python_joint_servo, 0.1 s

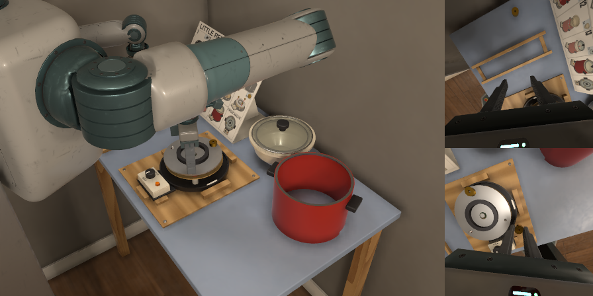R joints 86 15 -125 116 -111 60 -26, 432 -44 133, -1 -1 -100, -72 -69 1, 23. L joints 46 40 -56 99 58 -96 101, 583 270 149, 0 0 -100, 81 -58 0, 64. Torso joints 884. Base. Camera -251 -666 961, 62 46 -64, 58 -81 -2
right.servo_j([1.506, 0.258, -2.186, 2.026, -1.939, 1.052, -0.449])
right.gripper.move(0.023)
left.servo_j([0.794, 0.705, -0.979, 1.734, 1.008, -1.675, 1.771])
left.gripper.move(0.064)
torso.move(0.884)
base.move(0.000, 0.000, 0.000)

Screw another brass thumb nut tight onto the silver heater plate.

right.servo_j([1.521, 0.201, -2.196, 1.895, -1.861, 0.994, -0.748])
right.gripper.move(0.000)
left.servo_j([0.795, 0.705, -0.979, 1.735, 1.009, -1.676, 1.772])
